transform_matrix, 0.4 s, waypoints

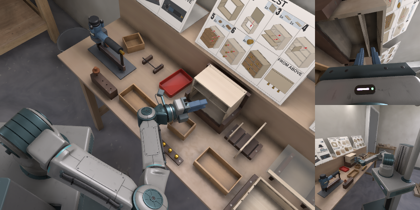R 301 -530 142, 35 -94 -3, -5 -5 100, 20. Base. Camera -240 -341 1030, 51 -2 -86, 4 -100 4
matrix: 0.935 -0.052 0.352 0.301 0.349 -0.052 -0.936 -0.530 0.067 0.997 -0.030 0.142; gripper: 0.020
base: 0.000 0.000 0.000

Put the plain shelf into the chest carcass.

matrix: 0.784 -0.014 0.620 0.244 0.543 -0.470 -0.696 -0.563 0.301 0.883 -0.361 0.158
